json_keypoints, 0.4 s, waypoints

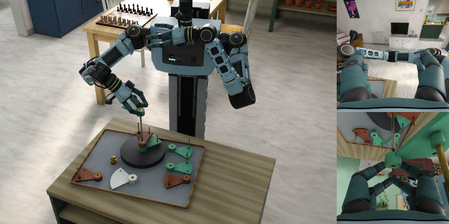R 481 -101 1058, -13 68 -72, -98 -18 1, 26, tips 19 -21 130, 19 21 131, -19 5 125, -19 -5 125. L 281 -95 1279, -3 -99 -13, -100 3 -2, 112, tips 19 66 131, 19 -66 131, -19 -66 131, -19 66 131. Base. Camera 1602 237 1889, -79 -16 -59, -20 98 -1
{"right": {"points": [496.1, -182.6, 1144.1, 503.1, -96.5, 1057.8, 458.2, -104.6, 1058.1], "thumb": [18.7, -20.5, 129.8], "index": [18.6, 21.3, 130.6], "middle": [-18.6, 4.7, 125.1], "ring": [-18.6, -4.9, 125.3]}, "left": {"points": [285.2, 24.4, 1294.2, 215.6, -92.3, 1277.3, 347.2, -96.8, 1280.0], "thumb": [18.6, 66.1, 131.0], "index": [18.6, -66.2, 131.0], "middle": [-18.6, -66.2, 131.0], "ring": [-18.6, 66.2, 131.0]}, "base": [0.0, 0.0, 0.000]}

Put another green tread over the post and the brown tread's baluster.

{"right": {"points": [495.8, -182.6, 1047.4, 495.4, -98.2, 960.7, 465.1, -103.7, 961.0], "thumb": [18.7, 11.6, 113.8], "index": [18.6, -25.6, 96.6], "middle": [-18.6, -22.7, 104.5], "ring": [-18.6, 23.1, 104.1]}, "left": {"points": [285.2, 24.4, 1294.1, 215.7, -92.3, 1277.2, 347.3, -96.8, 1280.1]}}
